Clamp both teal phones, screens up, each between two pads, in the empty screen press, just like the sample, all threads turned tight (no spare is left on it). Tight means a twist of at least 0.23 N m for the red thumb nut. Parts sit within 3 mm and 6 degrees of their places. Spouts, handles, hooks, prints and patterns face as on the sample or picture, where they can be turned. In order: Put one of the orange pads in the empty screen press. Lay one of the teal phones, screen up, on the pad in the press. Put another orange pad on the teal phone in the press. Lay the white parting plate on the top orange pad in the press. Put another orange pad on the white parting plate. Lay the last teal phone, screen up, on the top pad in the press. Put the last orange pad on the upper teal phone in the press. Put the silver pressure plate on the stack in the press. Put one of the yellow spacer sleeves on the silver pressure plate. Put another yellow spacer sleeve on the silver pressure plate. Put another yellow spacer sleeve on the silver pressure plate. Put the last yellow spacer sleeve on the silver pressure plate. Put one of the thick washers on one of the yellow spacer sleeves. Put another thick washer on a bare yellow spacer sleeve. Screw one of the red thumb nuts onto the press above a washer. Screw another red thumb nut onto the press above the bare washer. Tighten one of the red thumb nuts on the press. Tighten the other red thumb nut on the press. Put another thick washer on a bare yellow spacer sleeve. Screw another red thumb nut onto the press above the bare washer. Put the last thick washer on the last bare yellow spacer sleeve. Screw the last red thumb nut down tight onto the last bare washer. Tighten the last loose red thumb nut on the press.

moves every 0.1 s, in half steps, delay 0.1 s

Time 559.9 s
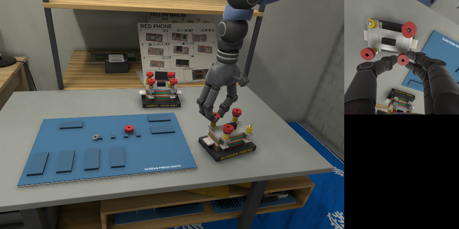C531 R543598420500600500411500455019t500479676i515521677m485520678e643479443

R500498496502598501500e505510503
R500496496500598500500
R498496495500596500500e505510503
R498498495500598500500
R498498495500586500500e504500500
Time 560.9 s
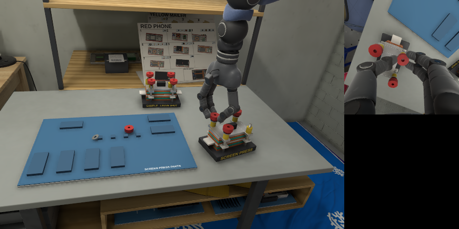C531 R543598419500600500433500574019t500479676i515521677m485520678e642477442

hold
Rm500492498
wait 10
R499496497t500505498i500496499m500495498
R499494497t500501500i500499500m500499500
Rt500499500i500501500m500501500
R499492497t500498500i500503500m500503500
R499488497t500497500i500504500m500504500
R500482496t500497500
R500468496m500503500
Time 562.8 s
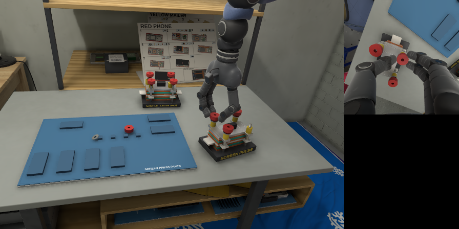C531 R543597419500600500433500574025t500476676i515524678m485523678e642477442

R499454497t500498500
R499448497t500498500i500501500e513472489
R499454497e509460484
R499466497e506460485
R499478497e504470489
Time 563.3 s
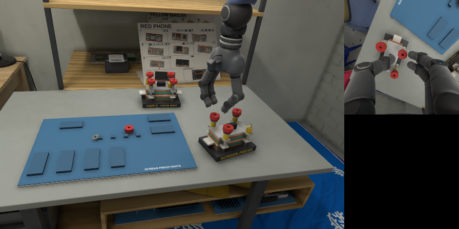C531 R543587419500600500433500574031t500473676i515526678m485526678e644470440

Re503488495
hold
hold
hold
hold
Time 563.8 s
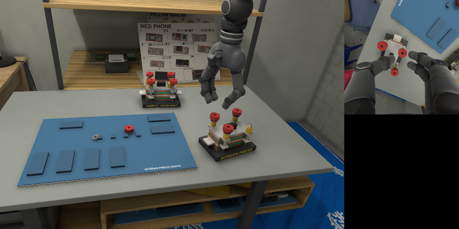C531 R543585419500600500433500574031t500472676i515526678m485526678e644466438

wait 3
Rt500495502i500506502m500505502
Rt500477506i500523505m500523505
Rt500458505i500540504m500542504
Rt500446498i500553499m500548499
Ri500539496m500542495
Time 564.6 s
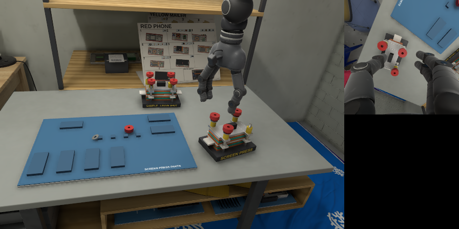C531 R543585419500600500433500574093t500441683i515556683m485557684e644466438

Ri500526495m500526495
Rt500489497i500511497
hold
R499496497t500500499i500500499m500499499
R491496495t500511500i500490500m500490500
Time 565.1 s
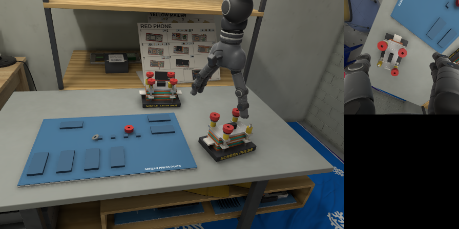C531 R543585419500600500433500574152t500407677i515590678m485590679e644466438

R480496496502496501500t500512500i500489500m500489500
R455498495500492500500t500511499i500489499m500489499
R428498494500486500500t500508499i500490499m500490499e429488504
R406498491500480500500t500507500i500489500m500489500
R395496492502476501500t500506500i500488500m500488500
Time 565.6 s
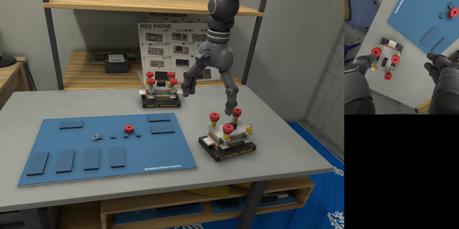C531 R531585419500600500427500568127t500424676i515573678m485573678e634464439

R393496491502472501500t500506500i500488500m500488500
R391496490502470501500t500507500i500488500m500489500e396492493
R391496490500468500500t500508500i500488500m500488500e395490487
R390496491500468500500t500508500i500488500m500488500e399492485
R392500492501466503500t500509500i500488497m500488498e401502484
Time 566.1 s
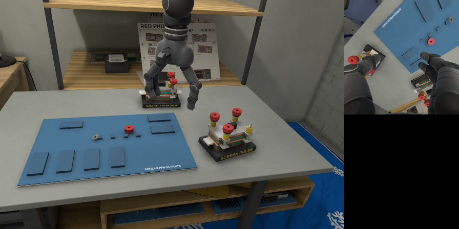C531 R503585417501600500412501547098t500434677i515555678m485555678e605461437

R392506492501466503500t500509500i500488492m500488492e402506482
R395516492501466503500t500510500i500487486m500488486e402514479
R397526491502466501500t500509500i500488486m500488485e400522478
R402540491502466501500t500511496i500489490m500489490e403528478
R406550491501466503500t500512489i500492495m500491495e407534478
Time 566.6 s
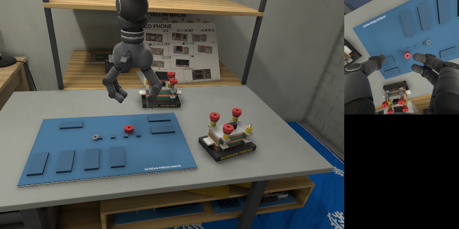C531 R475589416501600500402501517063t500449677i515534663m485534663e578462431

R414562493501468503500t500512485i500498498m500498498e413542479
R421572495501470503500t500512487i500497500m500497500
R428572494502474501500t500510492
R434570495502478501500t500507496i500498500m500498500
R446560495503482504500t500496504i500498499m500498499
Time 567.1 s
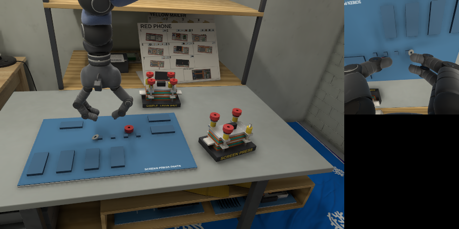C531 R454607415501600499400501491037t500468659i515528660m485528660e554472425

R456548496503486504500t500493504i500500499m500500499e454538484
R471532498501492503500t500503499i500501500e467524486
R483518497502496501500t500506495i500503500m500502500e477520492
R491508495502498501500t500509494i500499499m500499499e488516498
R495504497t500502499i500499500m500500501e494512499
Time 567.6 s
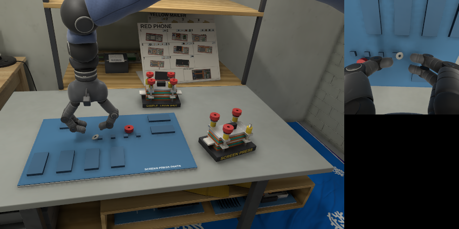C531 R445617414501600500402501481036t500470658i515529660m485528660e543480420

Ri500499501e497508501
Rt500499502m500500501
hold
hold
hold
R501506498
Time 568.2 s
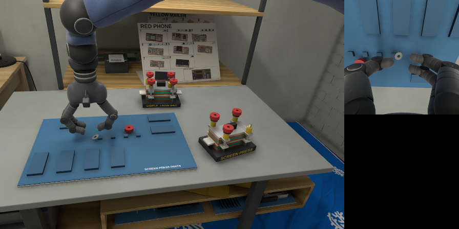C531 R444617414500600500402500481034t500471659i515528660m485528660e542481420

R504516497
R504524497
R504522497
R502518497
R499512497500498500500
